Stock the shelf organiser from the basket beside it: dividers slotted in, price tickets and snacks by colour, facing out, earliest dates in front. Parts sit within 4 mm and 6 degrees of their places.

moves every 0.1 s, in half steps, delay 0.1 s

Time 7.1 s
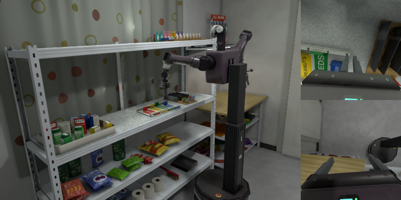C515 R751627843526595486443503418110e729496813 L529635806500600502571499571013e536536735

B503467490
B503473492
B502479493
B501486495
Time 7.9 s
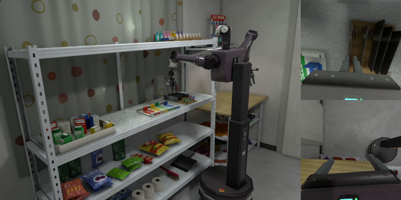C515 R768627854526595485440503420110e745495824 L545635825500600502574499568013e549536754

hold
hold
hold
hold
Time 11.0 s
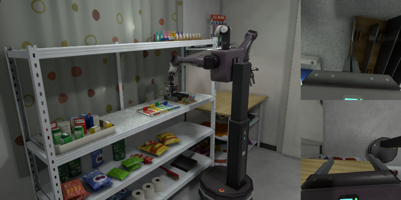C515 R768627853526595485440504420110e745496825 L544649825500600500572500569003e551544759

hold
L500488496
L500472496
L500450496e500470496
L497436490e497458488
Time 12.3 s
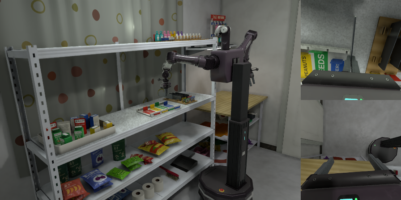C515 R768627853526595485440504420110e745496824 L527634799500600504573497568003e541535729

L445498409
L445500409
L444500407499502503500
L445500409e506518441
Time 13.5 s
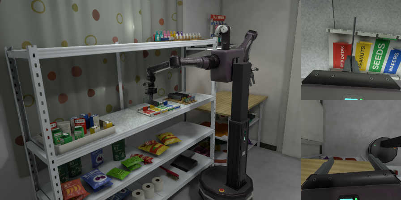C515 R768627853526595485440504420110e745496825 L490634740495600500575504566003e545541692

L453510423498500497500
L463518440505502493500
L479520464506502494500
L494518485502500496500
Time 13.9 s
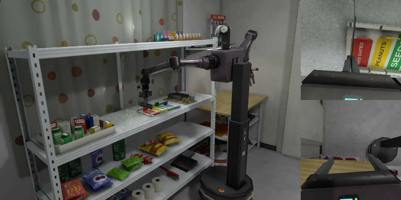C515 R768627853526595485440504420110e745496825 L479637723499600499576502565003e544543694

L501510497
hold
hold
L503498498
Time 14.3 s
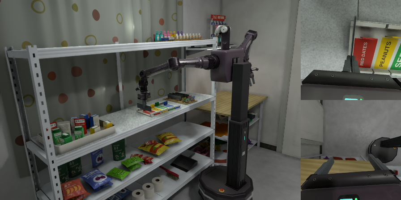C515 R768627853526595485440504420110e745496825 L478640721500600500576500565003e543544696

hold
hold
hold
hold
L504498500
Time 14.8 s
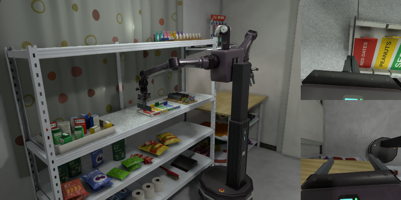C515 R768627853526595485440504420110e745496825 L478640721500600500576500565003e543544696

L505498501
L505496501
hold
hold
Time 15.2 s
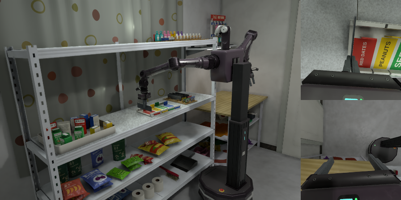C515 R768627853526595485440504420110e745496825 L479639721500600500576500566003e543544696

L503508501
L503516501501500502500
L502520499
L502520499
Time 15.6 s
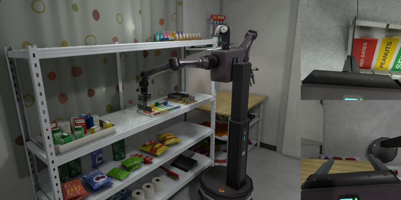C515 R768627853526595485440504420110e745496825 L479642721500600500576500566003e543544696

L503520501
L503520501e495518507
L504522500
L503522498
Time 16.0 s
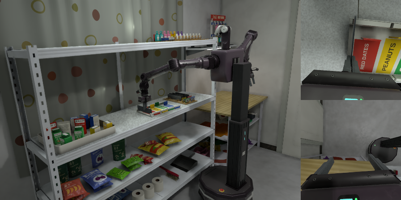C515 R768627853526595485440504420110e745496825 L479646721499600500575501566003e543547696

hold
hold
hold
hold
L504504500502500499510
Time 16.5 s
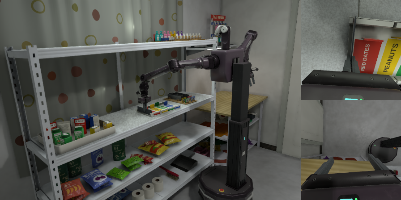C515 R768627853526595485440504420110e745496825 L479648721499600500575501566003e543548697

hold
hold
hold
hold
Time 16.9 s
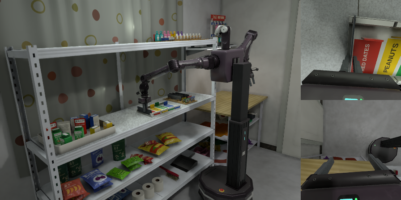C515 R768627853526595485440504420110e745496825 L479649722500600500576500566013e543548697

hold
hold
hold
hold
L502486499
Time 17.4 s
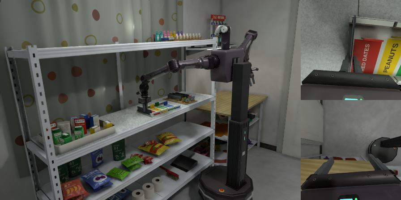C515 R768627853526595485440504420110e745496825 L479649722500600501575500566013e543548697

L502470499
L503450501
L507434505497500502500
L520438523492500507500
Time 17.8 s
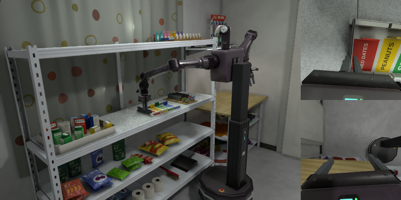C515 R768627853526595485440504420110e745496825 L479643722500600501575500566013e543546695

L536454546491500512500
L551476568495500512500
L560492581504500507500
L562498587511500498500
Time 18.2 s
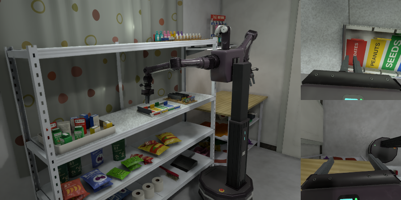C515 R768627853526595485440504420110e745496825 L486633731492600496575509565013e546543690

L562500587513500495500e495496515
L562500587512502493500e492488526
L561498585508502493500e487492538
L561498585504500495500
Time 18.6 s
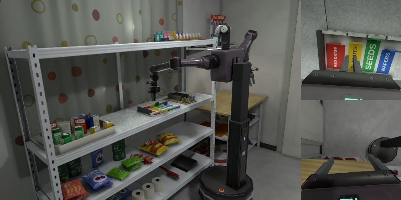C515 R768627853526595485440504420110e745496825 L499633751494600504576502566013e545542691

L561498585502500496500
L560498583
L560498583501500497500
L560498583e489492564
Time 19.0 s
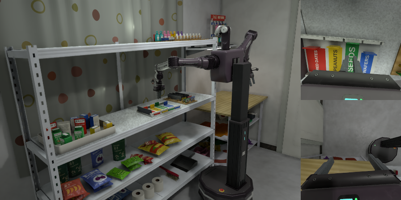C515 R768627853526595485440504420110e745496825 L512632771497600505576499565013e542542702

L561500582502500499500e492492569
L560498583502500499500
L560498583501500497500
R501498497 L560498583
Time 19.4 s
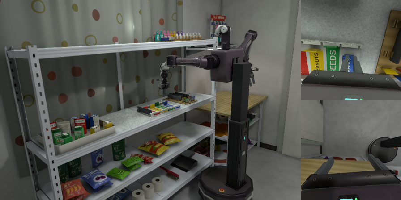C515 R768627853526595485440504420110e745496825 L525632790498600506575498566013e540541716

L559498582502500499500
L559500582e513500583
L557498583502500499500e518496584
L557498583
